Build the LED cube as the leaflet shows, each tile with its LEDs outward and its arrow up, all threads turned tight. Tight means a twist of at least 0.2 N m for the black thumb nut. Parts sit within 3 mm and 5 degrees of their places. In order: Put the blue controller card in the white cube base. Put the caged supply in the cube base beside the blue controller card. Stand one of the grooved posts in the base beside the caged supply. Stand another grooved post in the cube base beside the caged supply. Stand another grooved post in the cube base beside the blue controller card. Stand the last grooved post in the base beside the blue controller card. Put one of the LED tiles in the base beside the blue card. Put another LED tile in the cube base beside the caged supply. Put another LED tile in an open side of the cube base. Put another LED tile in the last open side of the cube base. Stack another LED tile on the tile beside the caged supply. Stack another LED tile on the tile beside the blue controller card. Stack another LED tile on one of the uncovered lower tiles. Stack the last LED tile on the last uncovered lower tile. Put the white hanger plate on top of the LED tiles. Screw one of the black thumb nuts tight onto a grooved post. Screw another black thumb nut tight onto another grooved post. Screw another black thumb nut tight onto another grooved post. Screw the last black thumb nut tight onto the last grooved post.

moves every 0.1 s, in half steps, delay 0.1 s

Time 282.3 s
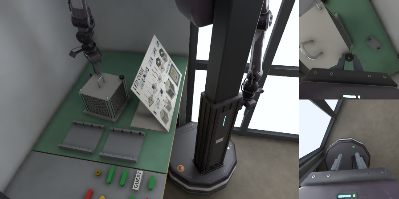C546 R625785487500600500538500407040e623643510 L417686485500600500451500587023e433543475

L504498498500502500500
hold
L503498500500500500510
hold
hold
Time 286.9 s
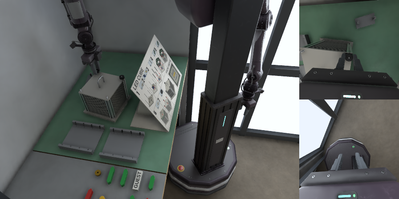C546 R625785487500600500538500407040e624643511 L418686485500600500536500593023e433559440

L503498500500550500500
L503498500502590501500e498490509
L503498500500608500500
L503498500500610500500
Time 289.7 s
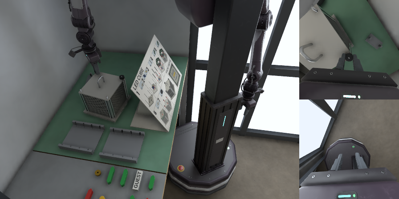C546 R625785487500600500538500407040e623643510 L418686485500600500456500590023e432543474

hold
hold
L503498500500500500510
hold
hold
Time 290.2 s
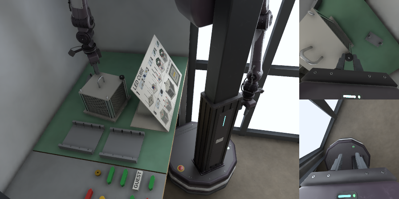C546 R625785487500600500538500407040e623643510 L418686485500600500459500591023e433543475

hold
hold
hold
L503498497500488500500
L503498497499446502500
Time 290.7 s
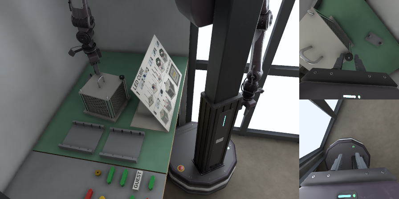C546 R625785487500600500538500407040e623643510 L418686485501600500459500591033e433543475

L501498498499406502500
L501498498502390501500e494512451
L501498498502388501500
L503498500500388500500
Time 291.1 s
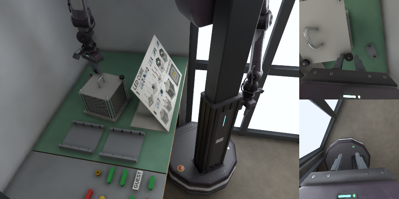C546 R625785487500600500538500407040e623643510 L418686485500600500414500551033e432544466

L503498500500388500500
L503498500500388500500
L503498500500388500500
L501498498499388502500e499516476
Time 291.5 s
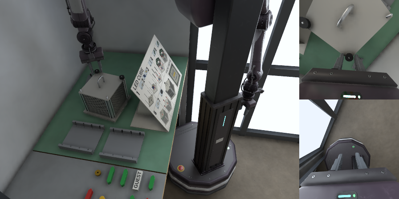C546 R625785487500600500538500407040e624643511 L418686485500600500405500468033e431548456

L503500497499388502500
L504498498500388500500
L503498500500388500500
L503498500500388500500
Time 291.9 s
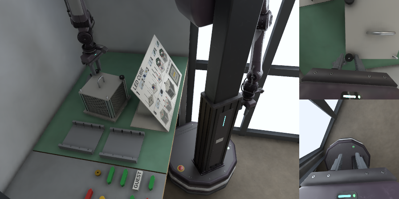C546 R625785487500600500538500407040e623643510 L418686485500600500463500407033e431551450

L504498498500388500500
L503498500500388500500
L503498500500388500500
L501498498500388500500
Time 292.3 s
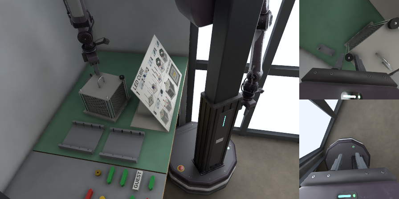C546 R625785487500600500538500407040e623643510 L418686485500600500546500411033e432554445

L503498500500386500500
L503498500500386500500
L501498498500388500500
L503498497500388500500
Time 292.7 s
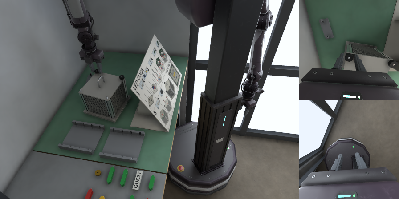C546 R625785487500600500538500407040e623643510 L418686485500600500598500479033e432556443

L503498500500398500500
L503500500500440500500
hold
L503498500500498500500
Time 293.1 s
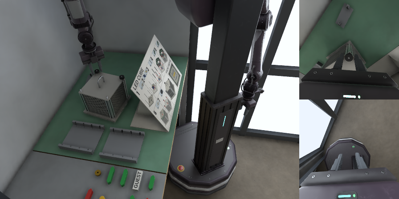C546 R625785487500600500538500407040e623643510 L418686485500600500589500546033e433557441

hold
hold
L503498497500500500467
hold
hold
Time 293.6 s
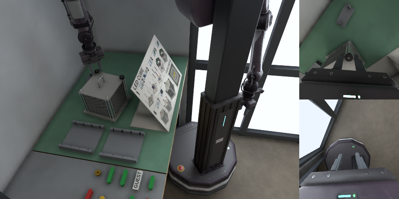C546 R625785487500600500538500407040e623643510 L418686485500600500588500547033e433557441

hold
hold
L503498500
L503498500500512500500
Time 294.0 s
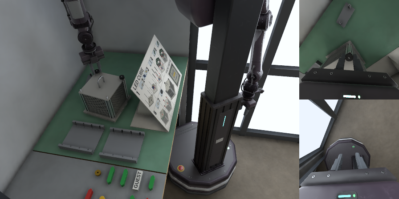C546 R625785487500600500538500407040e623643510 L418686485500600500588500547023e433557441

L503498500500554500500
L503498500500594500500
L503498500500610500500e498488512
L503498500500612500500
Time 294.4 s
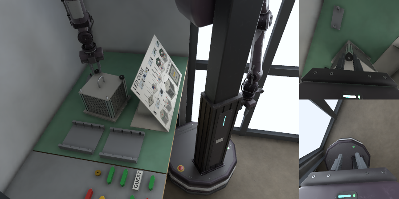C546 R625785487500600500538500407040e623643510 L418686485500600500600500509023e432557442

L503498500500612500500
L503498500500612500500
L503498500500614500500
L504498498500614500500
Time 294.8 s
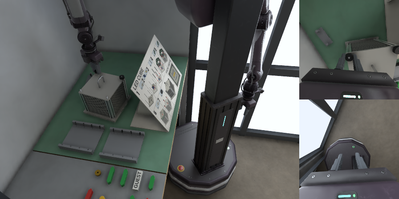C546 R625785487500600500538500407040e624643511 L417686485500600500572500431023e432555445

L504498498500612500500
L504498498500612500500
L504498498500614500500
L504498498500614500500e498484524
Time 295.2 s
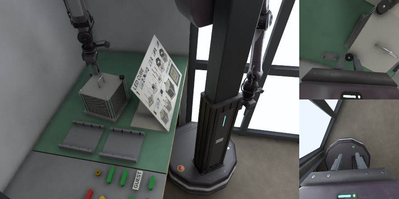C546 R625785487500600500538500407040e624643511 L417686485500600500493500400023e432553447

L504498498500612500500
L504498498500612500500
L504498498500612500500
L504498498500614500500e499480538
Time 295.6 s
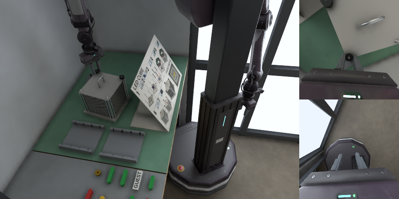C546 R625785487500600500538500407040e624643511 L417686485500600500420500441023e431550453

L504498498500614500500
L504498498500614500500
L503498500500614500500
L503498500500616500500e503484558
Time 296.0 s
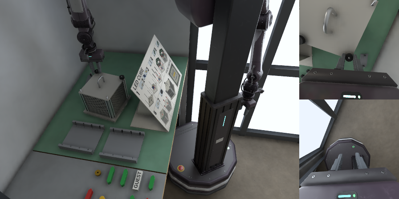C546 R625785487500600500538500407040e623643510 L418686485500600500402500522024e431546461

L503496500500616500500
L503496500500604500500
L504498498500562500500
L501498498
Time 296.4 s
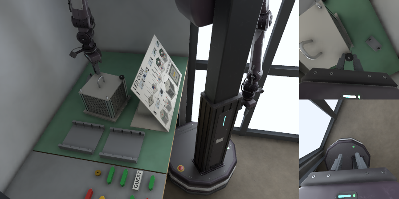C546 R625785487500600500538500407040e623643510 L418686485500600500451500587024e432543473

L501498498500504500500
hold
L501498498500502500520
hold
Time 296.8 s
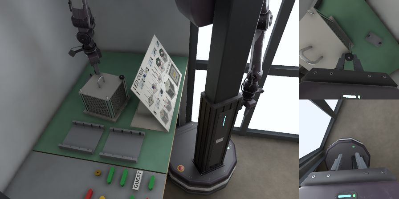C546 R625785487500600500538500407040e623643510 L418686485500600500459500591024e432543474

hold
hold
hold
hold
hold
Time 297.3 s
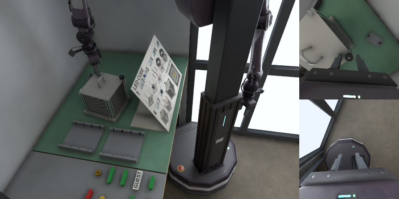C546 R625785487500600500538500407040e623643510 L418686485500600500459500591044e432543474

hold
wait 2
Le499502486
L501498498e495506462
Le494510448
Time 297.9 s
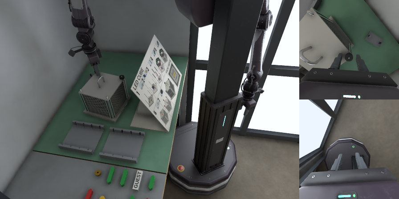C546 R624785487500600500538500407040e623643510 L418686485500600500460500591044e432543473

Le494514448
L503498497e496516449
Le497520451
Le499522452
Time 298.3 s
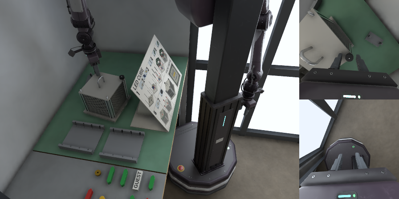C546 R625785487500600500538500407040e623643510 L418686485500600500459500591044e431546462

Le501522456
L503496500e501520462
L503486500e504502480
L504474498
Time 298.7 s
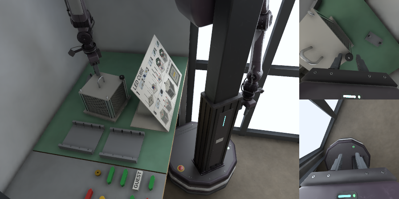C546 R625785487500600500538500407040e623643510 L418686485500600500459500591044e431550452

L510464503500494500500
L517460511500486500500
L533478520499472502500
L550504534500458500500
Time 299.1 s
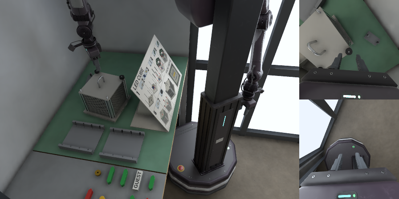C546 R625785487500600500538500407040e624643511 L420679487500600500452500588044e433544452

L564522551500444500500e484574473
L573530562500434500500e484620460
L571528562500434500500e496652452
L565524560500438500500e511664465
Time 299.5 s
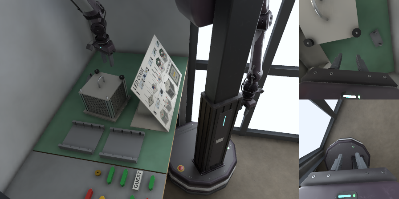C546 R624785487500600500538500407040e623643510 L434684499500600500419500559044e431559446

L565526563499438502500e519658493
L572530569499432502500
L579532580500426500500e530630551
L582532580500424500500e522592573
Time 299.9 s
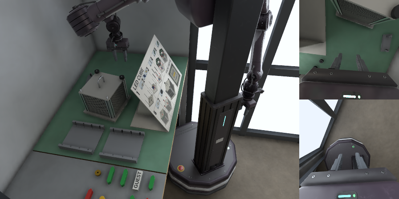C546 R625785487500600500538500407040e623643510 L449690514500600500401500511044e435594444

L583532575500424500500e516564587
L585534569500424500500e516548589
L588532566500422500500e518536591
L592532559502422501500e525532589
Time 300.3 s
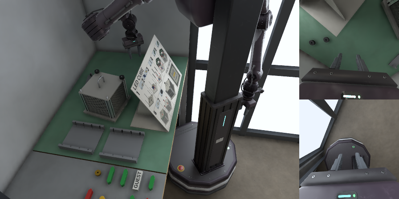C546 R625785487500600500538500407040e623643510 L467698531501600500411500455044e439611462

L595532552502422501500e533532585
L599532544500422500500e545540574
L602530537500424500500
L603530524500430500500
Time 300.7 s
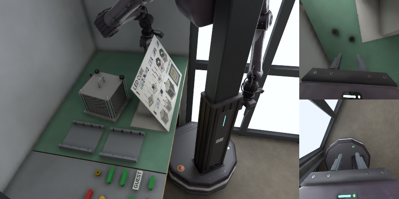C546 R625785487500600500538500407040e623643510 L488706542500600500452500412044e446618481

L593528513500438500500
L574526505500452500500
L551526499500468500500
L525528498503484500500
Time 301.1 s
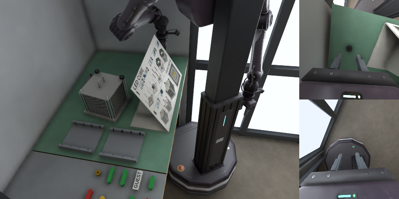C546 R625785487500600500538500407040e623643510 L507712545500600499492499400044e460628488

L507524498
L498512499500500500500
L500502497
hold
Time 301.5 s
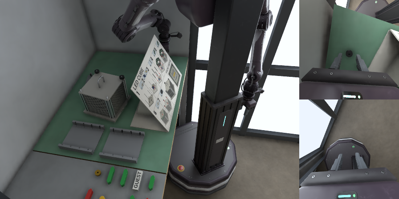C546 R625785487500600500538500407040e623643510 L509716545500600499496499400044e463630488

hold
L500506497
L500516497
L500524497
L498528499
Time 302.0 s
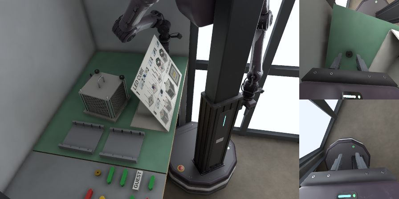C546 R625785487500600500538500407040e623643510 L509718545500600500496500400044e463630488

L501524498
L501516498
hold
L500502497
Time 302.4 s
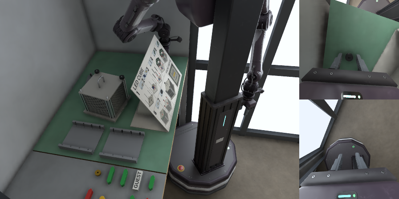C546 R625785487500600500538500407040e623643510 L509723545500600499496499400044e464631488

L500500497
hold
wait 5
L498500499500500500460
L498500499500500500460
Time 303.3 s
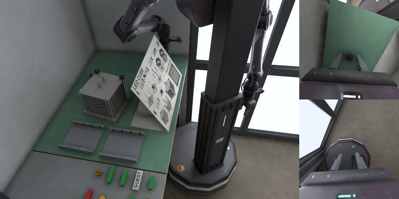C546 R625785487500600500538500407040e623643510 L509724545500600500496500400044e464631488

L500498497501500498460
L501498498
L501500498500500500460
L501500498500500500473
